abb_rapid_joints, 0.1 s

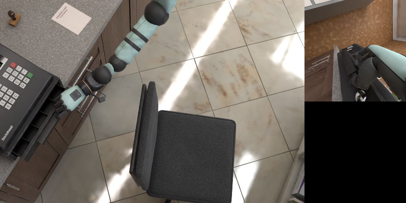R joints -7 31 47 10 8 -26, 763 38 980, 75 -32 -58, 66 34 66, 6, tips 17 30 108, 22 57 106, 5 45 63, -12 43 55, -28 41 51. Torso joints 391. Base. Camera 838 599 2450, -25 -22 -94, -74 67 4
MoveAbsJ [-6.8,31.3,47.2,9.6,7.7,-26.0], vmax, fine, tool0;
g_MoveTo 6.1;
Set_thumb [16.9,29.7,108.4];
Set_index [21.9,57.0,105.8];
Set_middle [5.0,44.7,63.1];
Set_ring [-11.8,42.6,55.4];
Set_little [-27.8,40.6,50.8];
Set_torso [391.1];
Set_base [0.0,0.0,0.0];

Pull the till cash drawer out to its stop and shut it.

MoveAbsJ [-3.9,33.4,43.9,6.9,8.3,-27.1], vmax, fine, tool0;
g_MoveTo 0.0;
Set_thumb [16.7,48.0,96.2];
Set_index [20.9,48.9,105.7];
Set_middle [5.0,44.7,63.0];
Set_ring [-11.6,42.6,55.3];
Set_little [-27.7,40.7,50.8];
Set_base [0.0,0.1,0.0];
